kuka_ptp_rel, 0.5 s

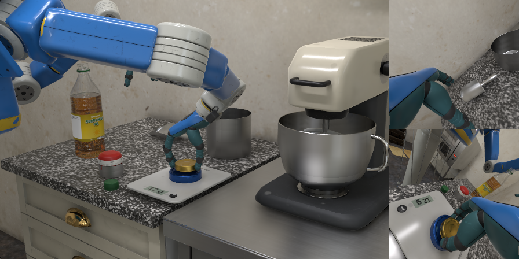R joints 35 78 -53 98 119 -68 -93, 440 -315 56, 0 0 -100, -26 97 0, 51, tips 15 12 125, 21 77 125, 4 79 125. L joints 49 9 -26 97 10 -104 41, 615 3 207, 0 0 -100, -100 0 0, 96, tips 15 12 123, 21 -106 124, 4 -106 125. Torso joints 728. Camera -417 -1071 466, 74 62 -27, 64 -77 -2

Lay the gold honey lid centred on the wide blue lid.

R: PTP_REL {A1 -0.34, A2 -0.72, A3 -0.23, A4 -0.69, A5 -0.44, A6 0.28, A7 -0.43}
R: GRIP(36.4)
L: PTP_REL {A1 0.03, A2 -0.02, A3 -0.01, A4 -0.09, A5 -0.01, A6 0.03, A7 0.00}
